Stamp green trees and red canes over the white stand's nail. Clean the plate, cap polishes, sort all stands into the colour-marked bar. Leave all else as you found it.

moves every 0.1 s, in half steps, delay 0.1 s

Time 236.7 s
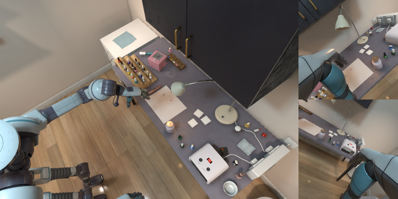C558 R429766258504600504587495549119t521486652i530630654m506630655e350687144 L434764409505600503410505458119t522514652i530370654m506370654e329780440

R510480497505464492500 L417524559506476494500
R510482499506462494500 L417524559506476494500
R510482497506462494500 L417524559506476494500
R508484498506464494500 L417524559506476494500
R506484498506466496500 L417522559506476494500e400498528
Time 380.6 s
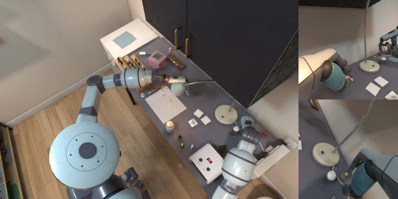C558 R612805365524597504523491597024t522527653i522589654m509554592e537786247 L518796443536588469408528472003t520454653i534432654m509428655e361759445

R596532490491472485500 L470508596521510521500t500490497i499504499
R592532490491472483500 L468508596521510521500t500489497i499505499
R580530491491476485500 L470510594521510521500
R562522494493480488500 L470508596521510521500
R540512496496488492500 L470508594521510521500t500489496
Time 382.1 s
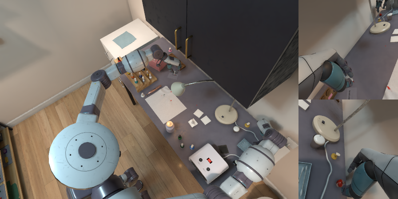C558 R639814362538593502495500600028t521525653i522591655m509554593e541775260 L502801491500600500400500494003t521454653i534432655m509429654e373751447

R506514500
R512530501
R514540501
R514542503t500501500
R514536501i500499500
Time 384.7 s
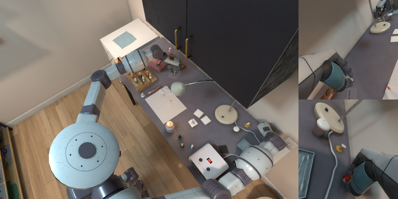C558 R644828363538593502495500600010t521536653i523579654m509554588e540774267 L502801491500600500400500494003t520454653i534432655m509429654e373751447

Rm500500496
Rm500500496
R500488500
R500470500m500500496
R494452502500498502500
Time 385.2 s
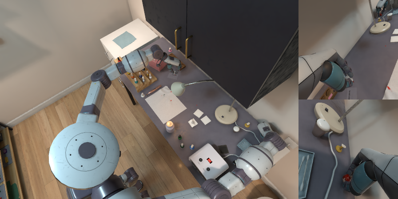C558 R644826363538593502495500600010t521536653i523579654m509554582e540774267 L502801491500600500400500494003t520454653i534432655m509429654e373751447

R482446507
R461448514502498504500m500501498e506504472
R437456524504498508500
R422460531505496510500
R414466539505494510500
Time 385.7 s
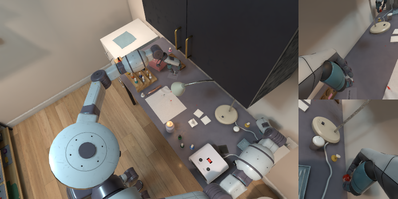C558 R634813366534594505493498600011t521536653i523579654m509555579e541776260 L502801491500600500400500494003t520454653i534432655m509429654e373751447

R412476543502492508500
R413486551498492506500 L500502500
R413494555496490504500
R413498559496490504500
R416502561496490502500
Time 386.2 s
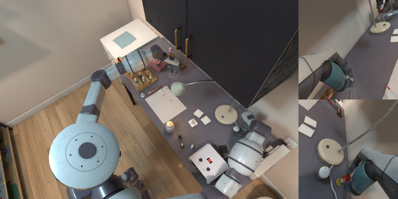C558 R611809379530595507486498599011t521536653i523579654m509555578e538781262 L502801491500600500400500494003t520454653i534432655m509429654e373752447

R420504563496488502500e490504533
R420508565494488500500
R420510567494488500500
R420514567494488500500
R422514565496490500500
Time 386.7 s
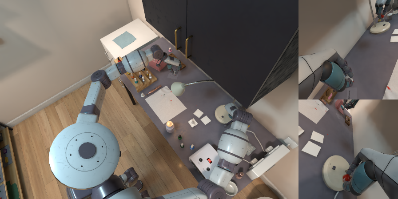C558 R592810395529596505477502597011t521536653i523580654m509555578e535782270 L502801491500600500400500494003t520454653i534432655m509429654e373752447

R422514567496490498500
R422514567496490498500
R422514567496490498500
R422516567496490498500
R422516567496490498500
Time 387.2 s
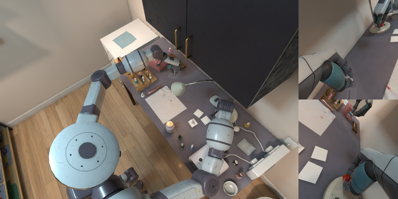C558 R569815414530595504467507594011t521536653i523580654m509555578e528784287 L502801491500600500400500494003t520454653i534432655m509429654e373752447

R422516565498490498500
R422514565500492498500e473500548
R422514565500492498500e473498548
R420512563502494498500e469500548
R418512563504494498500
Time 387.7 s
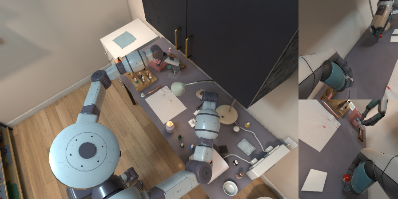C558 R549819432531595504460509591011t521536653i523580654m509555578e520784301 L502801491500600500400500494003t520454653i534432655m509429654e373752447

R418508563504496498500
R418506561506496498500e474496538
R417502559508498498500e496476528
R417500555510498497500e509460523
R419500553512500499500e511452523
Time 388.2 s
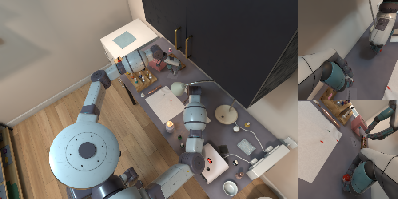C558 R528820449533594509458506590011t521536653i523580654m509555578e516779310 L502801491500600500400500494003t520454653i534432655m509429654e373752447

R421502551512500499500e510448525
R438512540510500501500e507454522
R467530522e505472512
R492538506e506486504
R500530500e506492500
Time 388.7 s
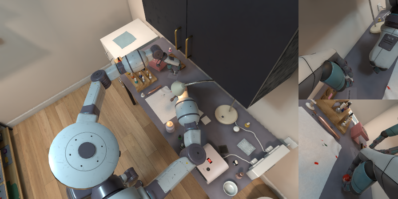C558 R512825459534593515458501591011t521536653i523580654m509555578e517770315 L501801491500600500400500494003t520454653i534432655m509429654e373752447

R502516498e506494498
hold
hold
hold
hold
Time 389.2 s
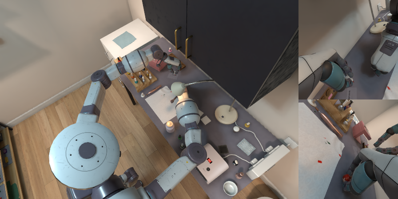C558 R512828459533593516457500590011t521536653i523580654m509555578e518769315 L502801491500600500400500494003t520454653i534432655m509429654e373752447

R500500500
hold
R500500500
hold
R500502500
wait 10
R500502500
hold
hold
R500500500
hold
hold
Rt501505499i501495499
Rt499500500i500499500
Rt500499500i500501500
hold
Rt500499500i500501500
Ri500501500
Rt500495500i499505500m500500501
Rt501491500i499509500m500499507
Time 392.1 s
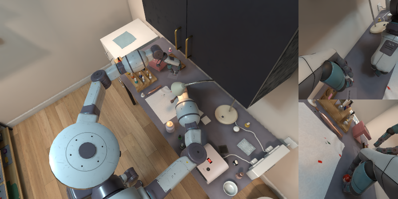C558 R512828459533593516457500590015t521533653i523583654m509555579e518769315 L502801491500600500400500494003t520454653i534432655m509429654e373752447

Ri499507500m500498509
Rm500498509
Rt500499500m500500507
Rm500501505
hold
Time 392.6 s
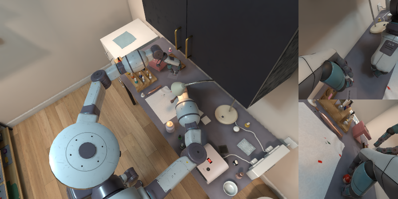C558 R512828459533593516457500590026t522526653i522590655m509553590e518769315 L502801491500600500400500494003t520454653i534432655m509429654e373752447

hold
R502496500500502506500m500500501e506486504
R504492502499506514500t500499500i500501500e510472503
R508488502497510524500e510468505
R506488500496512530500e508474504
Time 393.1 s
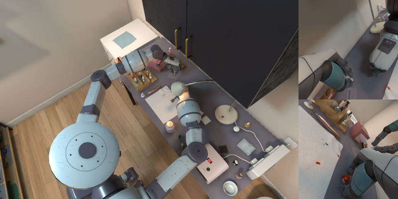C558 R513827459525596514461497592027t522525653i522591655m509554593e519765316 L502801491500600500400500494003t520454653i534432655m509429654e373752447

R508484500498512534500e510478501
R508488500498512534500e506486502
R512492501496514534500e498498502
R510494501496514536500e496502504
R510498499496514536500e496502502
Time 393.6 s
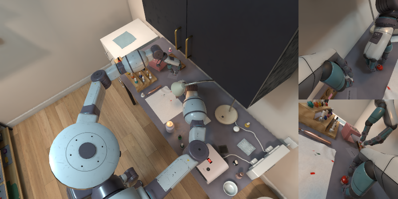C558 R514825459499599510473490596027t521525653i522591655m509554593e520762316 L502801491500600500400500494003t520454653i534432655m509429654e373752447

R512498499498514534500e496506502 L502500498500498500500
R510502499498514534500e492510502 L505504486500492500500
R510504499498514534500e494508504 L508508471500484500500
R510504499498512534500e490510507 L511512455500474500500
R510506499496512534500e484514507 L515516443500466500500t501491498m500506497
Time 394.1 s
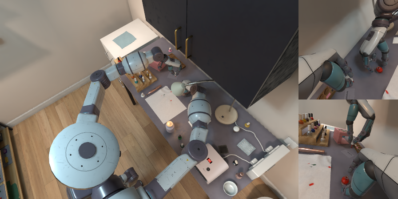C558 R515824459466594510491486599027t521525653i522591655m509554593e518763317 L503802486500600500401500483003t520454653i534432655m509429654e370752447

R508506500496514534500e487512509 L518518437500462500500t501490497i499504498m500507497
R508506500496514534500e486510507 L520518435500462500500t501489496i499505498
R512506497498514534500e488512507 L520518435500462500500
R510508497498514534500e486512507 L520518435500462500500
R510508497496514534500e483516509 L520516437500462500500t501489497
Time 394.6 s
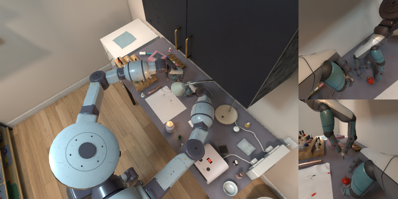C558 R517825458440579514507488599027t521525653i522591655m509554593e515766320 L508807469500600500413500450003t521454653i534433654m509429654e370754447

R508508498496514534500e481520509 L518516439500464500500
R508510498496514534500 L515514449500470502500
R508510498498514532500 L512510463500478502500
R506514496498514532500 L507506480
R506512496498512532500
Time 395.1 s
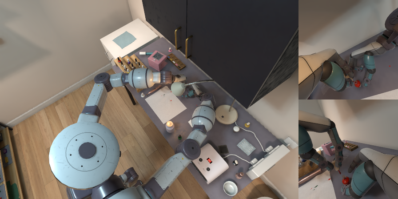C558 R518827458421558521522495597027t521525653i522591655m509554593e509772322 L511810457500600500427500431003t521454653i534432654m509429654e376758446

R506510498498510526500 L498500500500500500500t500493498i499503499m499506497
R502508498497508518500
R502504498499504510500
hold
hold
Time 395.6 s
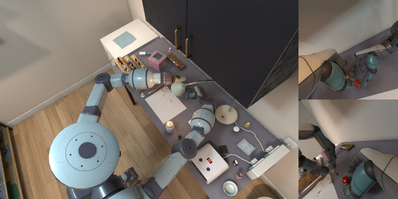C558 R518828457414545525528500596027t521525653i522591655m509554593e505773325 L511810457500600500427500431003t521454653i534432655m509429654e376758446

hold
R494504502t500501500
R486510503t500502500i500499500
R482512501t500503500i500498500
R486512501t500507499i500493499m500500497
R492508500t500501500i500499500m499500500
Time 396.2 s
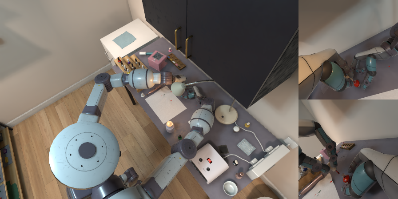C558 R516829458414546525528500596025t522527653i522590655m509554593e506775324 L511810457500600500427500431003t521454653i534432655m509429654e376758446

Rt500498500
hold
Rt499500500i500499500
Rt499504500i500496500
hold
Rt499504500i500496500
